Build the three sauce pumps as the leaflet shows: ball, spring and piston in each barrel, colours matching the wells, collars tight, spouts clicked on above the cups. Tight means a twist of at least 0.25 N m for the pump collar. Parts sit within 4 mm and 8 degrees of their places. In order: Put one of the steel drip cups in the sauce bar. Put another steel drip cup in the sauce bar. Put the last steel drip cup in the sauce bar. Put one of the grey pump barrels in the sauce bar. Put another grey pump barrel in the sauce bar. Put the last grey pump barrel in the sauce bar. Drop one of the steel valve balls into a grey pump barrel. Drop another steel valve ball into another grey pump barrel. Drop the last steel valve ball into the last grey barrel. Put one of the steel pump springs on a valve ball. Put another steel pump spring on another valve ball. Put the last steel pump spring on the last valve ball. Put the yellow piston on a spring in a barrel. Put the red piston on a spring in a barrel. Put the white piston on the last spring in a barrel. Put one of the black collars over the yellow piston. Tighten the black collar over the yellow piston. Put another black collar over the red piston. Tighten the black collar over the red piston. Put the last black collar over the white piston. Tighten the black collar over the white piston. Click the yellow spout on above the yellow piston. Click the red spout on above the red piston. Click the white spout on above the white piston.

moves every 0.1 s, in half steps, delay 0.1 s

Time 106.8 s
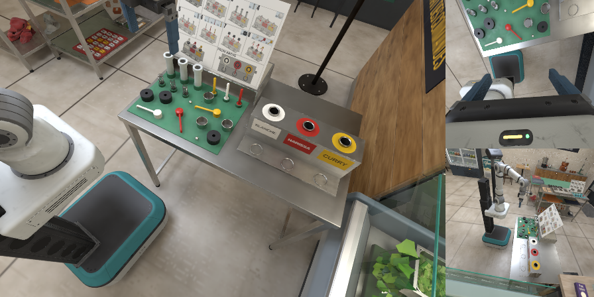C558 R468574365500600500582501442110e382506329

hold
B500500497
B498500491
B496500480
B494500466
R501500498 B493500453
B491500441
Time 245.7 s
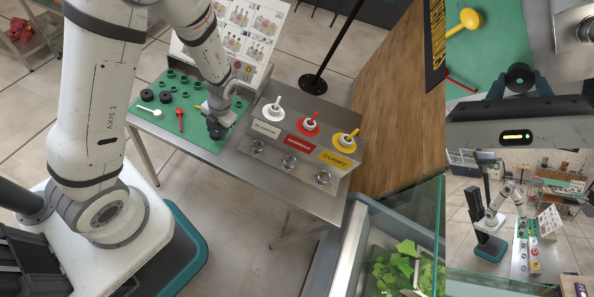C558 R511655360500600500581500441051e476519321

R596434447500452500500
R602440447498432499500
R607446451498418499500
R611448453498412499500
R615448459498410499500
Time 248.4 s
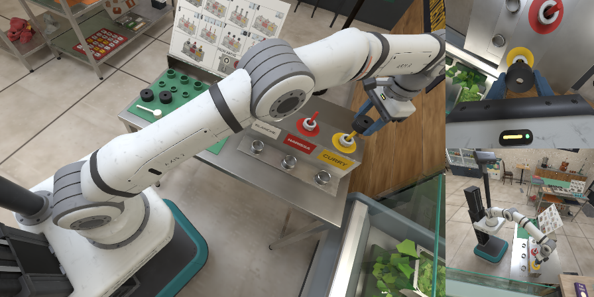C558 R612618347500600500490500599051e524555314

R499548502
R500542500
R501538498
R500536500
R500532500
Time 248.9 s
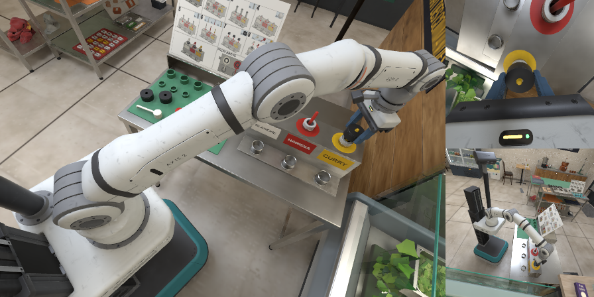C558 R612629347500600500490500599051e525556315

R500526500
R500522500
R498520499
R498512499
R500504500
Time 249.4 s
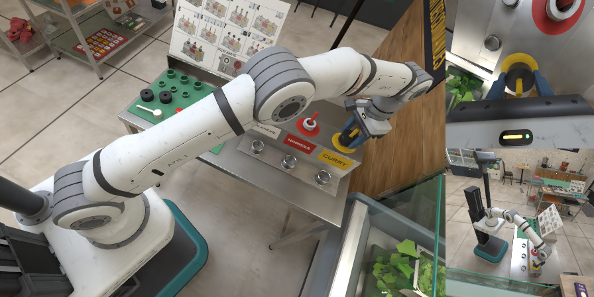C558 R612635347500600500490500600051e526558315

hold
hold
R500500500500522500500
R500500500500548500500
R500500500500582500500
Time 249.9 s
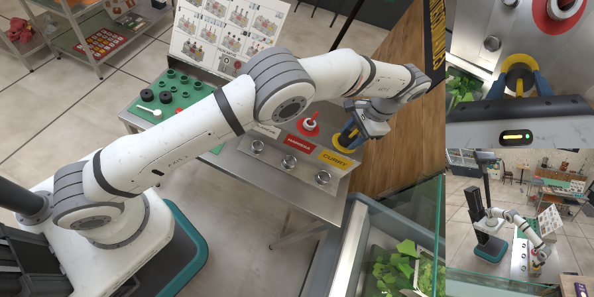C558 R612635347500600500499500600051e526558315

R500500500500604500500
R500500500500616500500
R500500500500618500500
R500500500501620498500
R500500500501620498500
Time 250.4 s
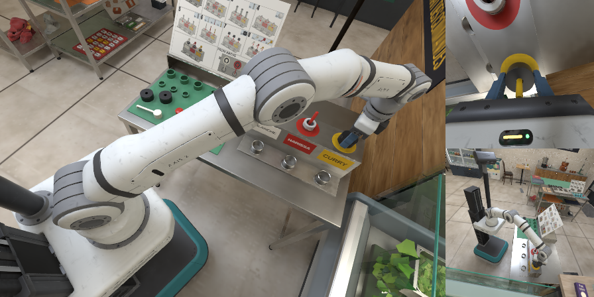C558 R612636347500600500579500561051e526558315

R500500500501620498500
R500500500501620498500
R498500499501620498500
R498500499501618498500
R498500499501618498500
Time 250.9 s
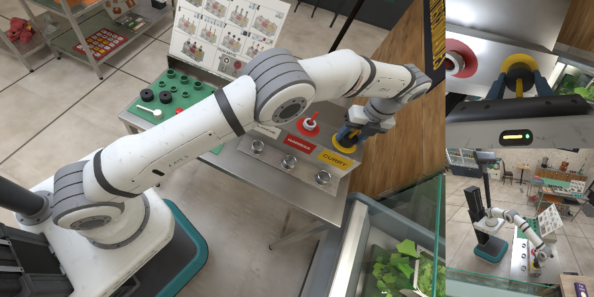C558 R612636347500600500593501463051e526558315

R498500499499620497500
R498500499498620499500
R498500499498620499500
R498500499498618499500
R498500499498618499500
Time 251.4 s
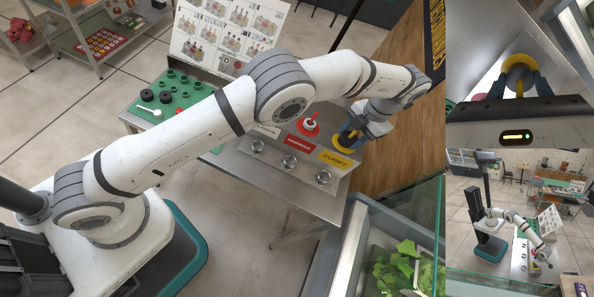C558 R612636347500600501516501401051e526558315

R498500499498620499500
R497500501498620499500
R497500501498620499500
R497500501500620500500
R497500501500620500500
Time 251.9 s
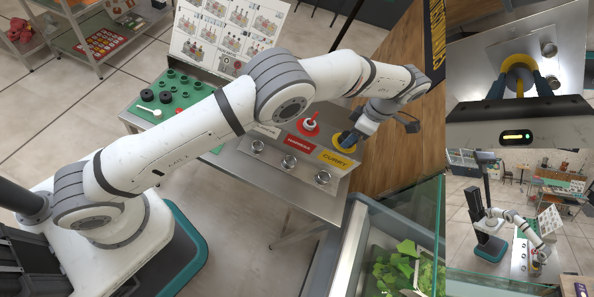C558 R612636347500600500423500436051e526558315

R497500501500618500500
R497500501500618500500
R499500502500620500500
R499500502500620500500
R499500502500616500500
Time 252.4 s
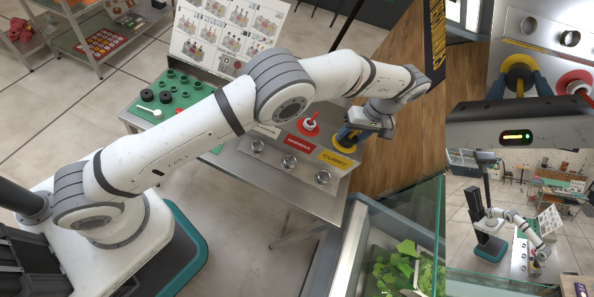C558 R612636347500600500406500534051e526558315

R499500502500596500500
R499500502500572500500
R499500502500540500500
hold
hold
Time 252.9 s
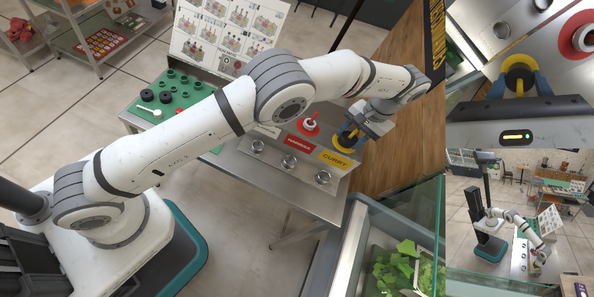C558 R612636347500600500444500583051e526558315

hold
R500500500500498500510
hold
hold
hold
hold
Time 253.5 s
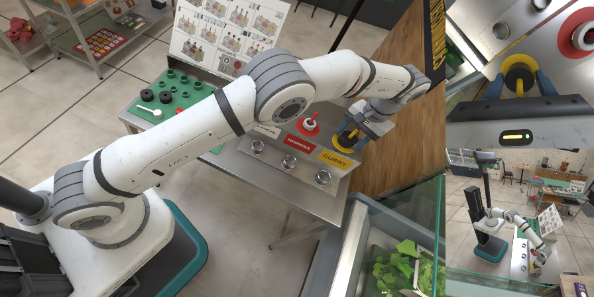C558 R612636347500600500444500583061e526558315

hold
R500498500500488500500
R500498500500466500500
R498500499500436500500
R498500499500408500500
R500500500500388500500
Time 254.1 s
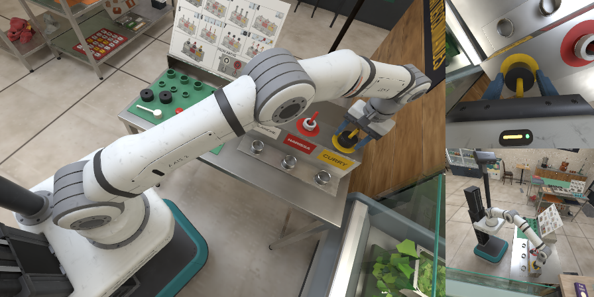C558 R612636347500600500422500562061e526558315

R500498500500382500500
R500500500500380500500
R500498500500380500500
R500500500500380500500
R500500500499382502500
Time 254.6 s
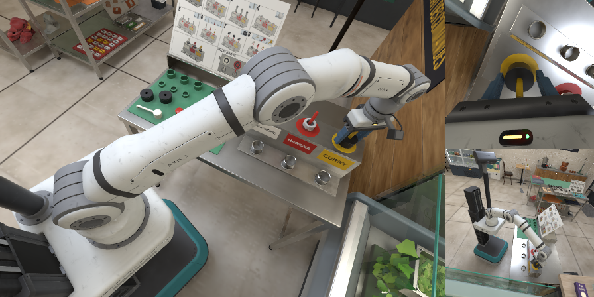C558 R612636347500600500406500465061e526558315

R498500499499382502500
R500500500500380500500
R500498500500380500500
R500498500500382500500
R500500500500382500500
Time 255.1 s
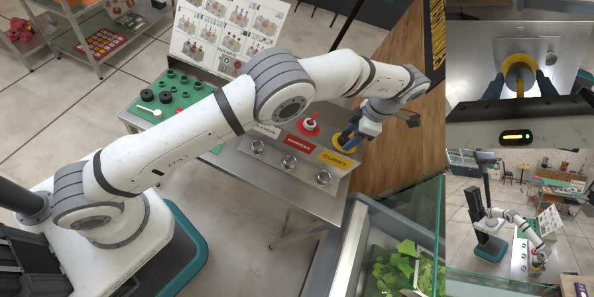C558 R612636347500600500482500402061e526558315

R500500500500380500500
R498500499499380502500
R498500499499380502500
R500500500500382500500
R500498500500382500500
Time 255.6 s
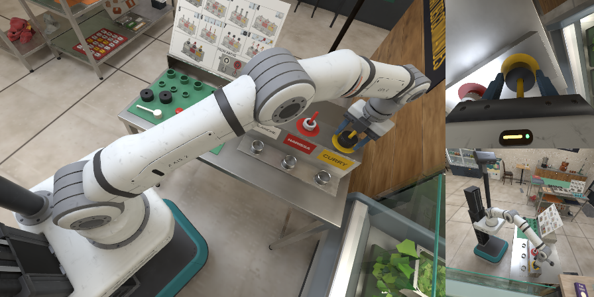C558 R612636347499600500575501434061e526558315

R500498500500380500500
R500500500500380500500
R500500500500394500500
R501498498500416500500
R500500500500444500460
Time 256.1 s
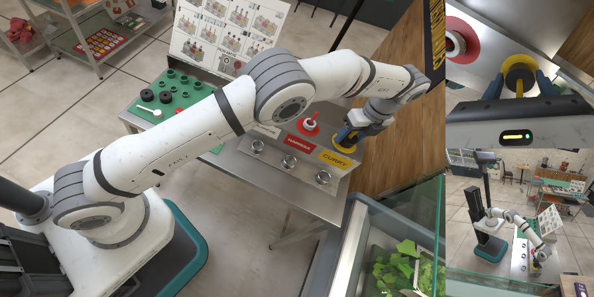C558 R612636347500600500597500526061e526558315

R500500500500474500460
R498500499500494500460
R500498500500500500460
R500498500500500500490
R500498500500500500490
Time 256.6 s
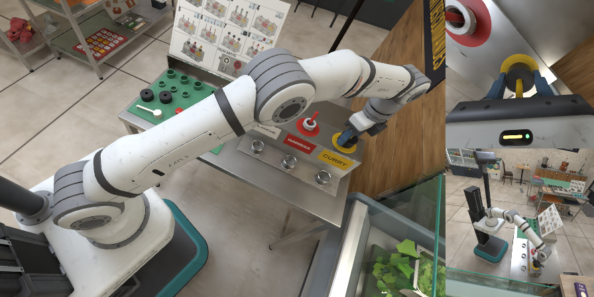C558 R612636347500600500590500543050e526558315

R500498500500514500490
R500498500500534500500
R500498500500564500500
R498498499501594498500
R498498499501612498500
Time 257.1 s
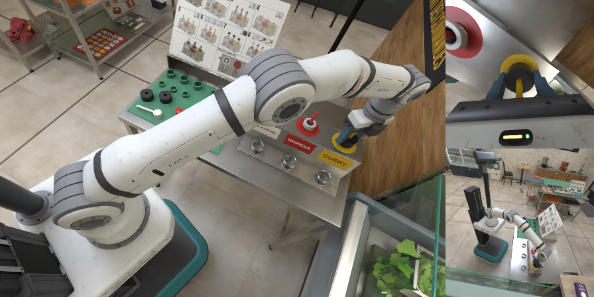C558 R612636347500600500600500503050e526558315

R498498499498618499500
R498498499498620499500
R498498499500620500500
R498498499498620499500
R498498499498618499500
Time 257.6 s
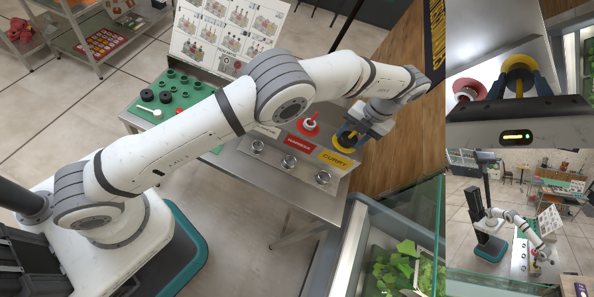C558 R612636347499600500554501416050e526558315

R498498499498618499500
R498498499498620499500
R497498501498620499500
R497498501498620499500
R497498501498620499500
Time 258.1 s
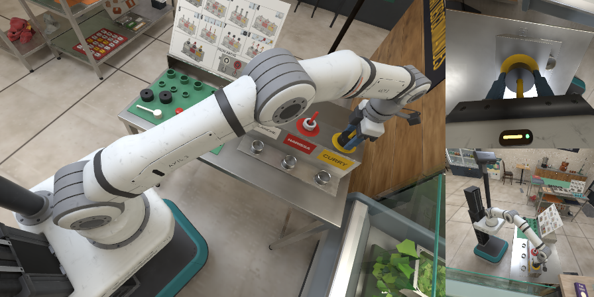C558 R612636347500600500456500410050e526558315

R497498501500620500500
R497498501500618500500
R497498501500618500500
R497498501500620500500
R499498502500620500500
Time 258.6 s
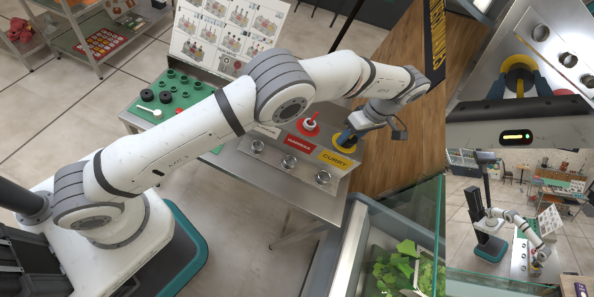C558 R612636347500600500400500492050e526558315

R499498502500620500500
R499498502500620500500
R499498502500608500500
R499498502498584499500
R499498502498554499500
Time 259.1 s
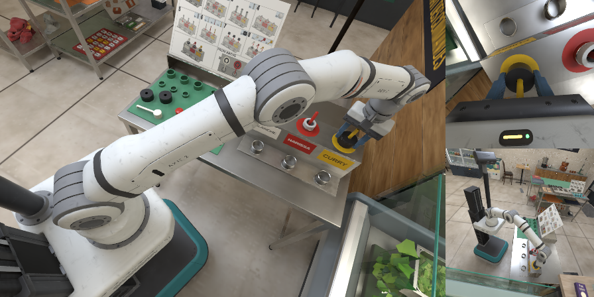C558 R612636347499600500435499576050e526558315

R499498502500526500500
hold
hold
R499498502498500499511
hold
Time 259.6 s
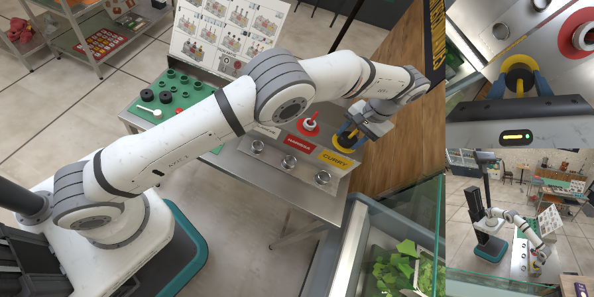C558 R612636347500600500444500583053e526558315

hold
R501500498
R501500498500496500500
R500500500500476500500
R500500500500452500500
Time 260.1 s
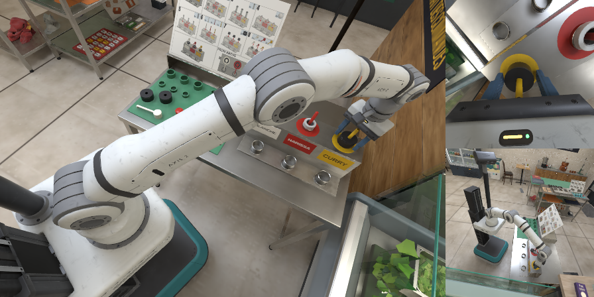C558 R612636347500600500440500580061e526558315

R500500500500420500500
R500498500500396500500
R498498499500384500500
R498500499499382502500
R500500500499380502500
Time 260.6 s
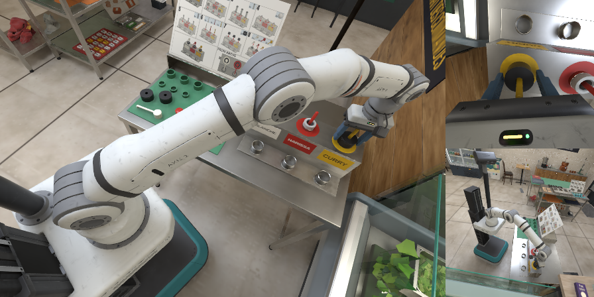C558 R612636347500600500400500507061e526558315

R500500500499380502500
R500498500502380501500
R499498497500382500500
R501500498500382500500
R500500500499380502500
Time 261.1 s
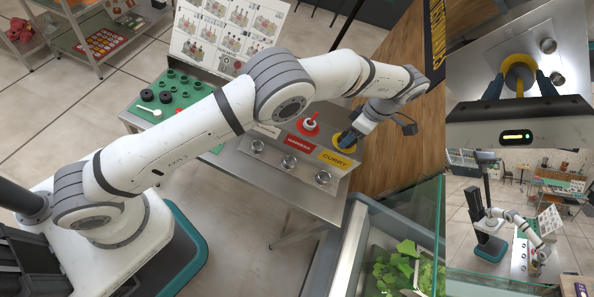C558 R612636347500600500443500418061e526558315

R500500500499380502500
R500500500500380500500
R500500500500382500500
R498498499500382500500
R500500500499380502500
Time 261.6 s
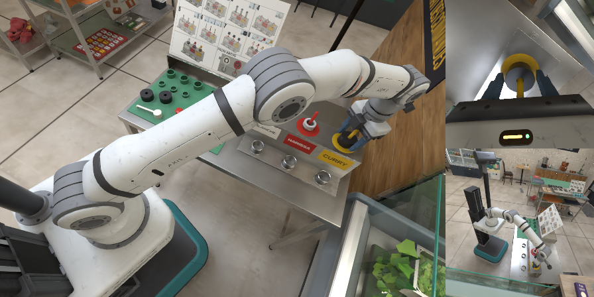C558 R612636347500600500542500409061e526558315

R500498500500380500500
R500500500500380500500
R500500500500382500500
R498500499498382499500
R500500500498384499500
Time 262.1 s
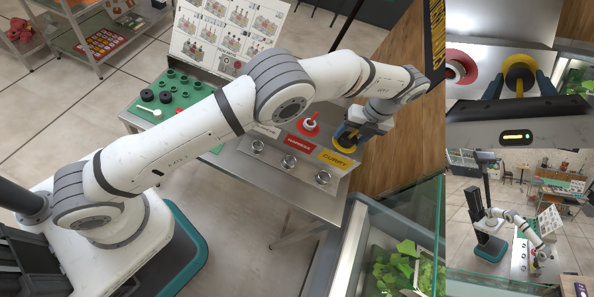C558 R612636347500600500599500490061e526558315

R500498500500404500500
R500500500499428502460
R500500500500460500460
R500498500500484500460
R498498499500498500460
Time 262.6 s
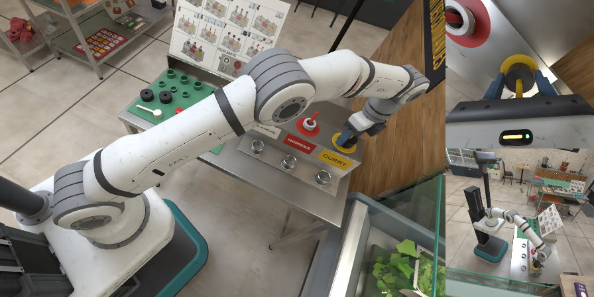C558 R612636347500600500590500543052e526558315

R501498498500502500490
R501498498500502500490
R501498498500504500490
R501498498500524500500
R499498497500548500500
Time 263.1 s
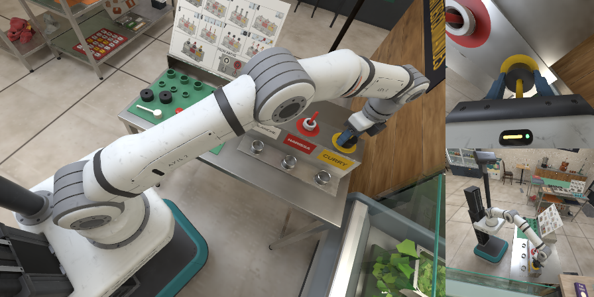C558 R612636347500600500593500537051e526558315

R499498497500580500500
R499498497500604500500
R499498497500618500500
R499498497500622500500
R498498499501622498500
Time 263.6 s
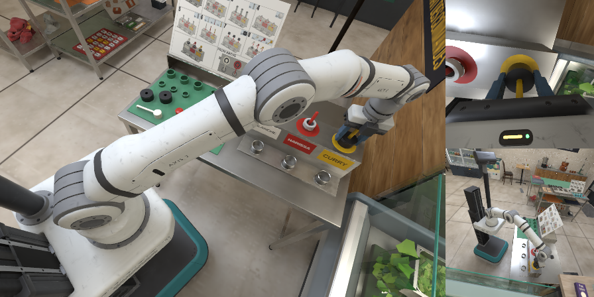C558 R612636347500600500589500455051e526558315

R498498499501620498500
R496498498501620498500
R496498498500622500500
R496498498500622500500
R496498500500620500500
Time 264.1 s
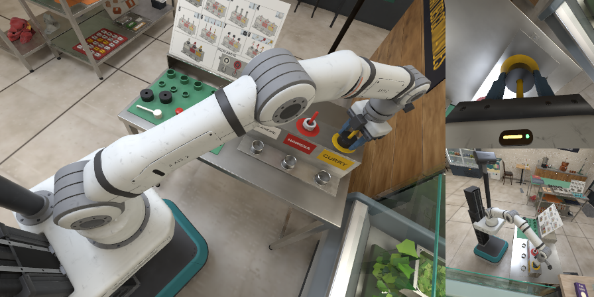C558 R612637347500600500506500400051e526558315

R496498500500620500500
R496498500500622500500
R497498501500622500500
R497498501500620500500
R497498503500620500500
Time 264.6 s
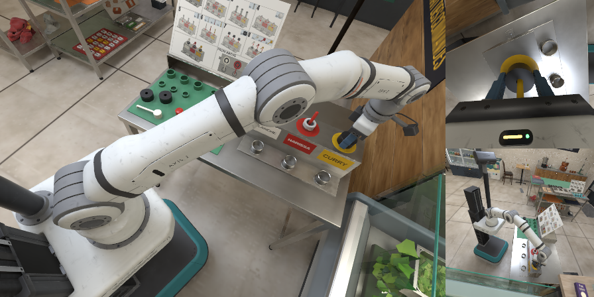C558 R612637346500600500417500444051e526558315

R497498503500622500500
R497498503500622500500
R498498504500620500500
R498498504498620499500
R499498502498618499500
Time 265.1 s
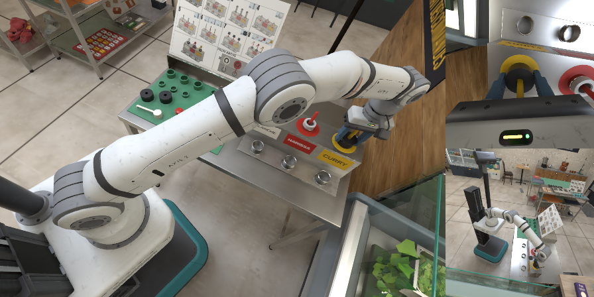C558 R612637346499600500409499542051e526558315

R499498502499598497500
R501498503501572498500
R501498503499540497500
hold
hold
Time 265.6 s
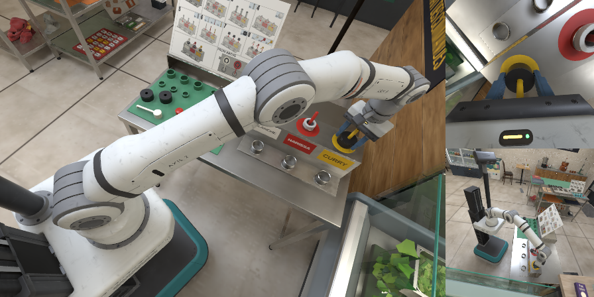C558 R612637347499600500444499583051e526558315

hold
R500500500500500500500
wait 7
R500500500500500500510
hold
hold
hold
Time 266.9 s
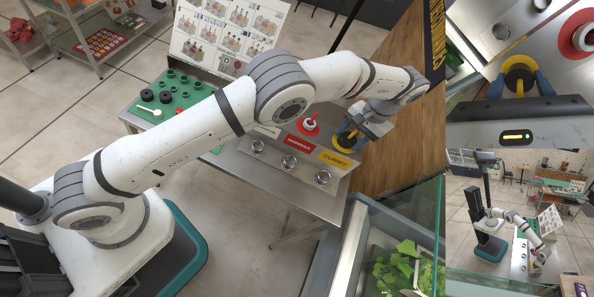C558 R612637347499600500444499583061e526558315

R500498500500496500500
R500498500499476497500
R500498500499448497500
R499498502500416500500
R500500500499394502500
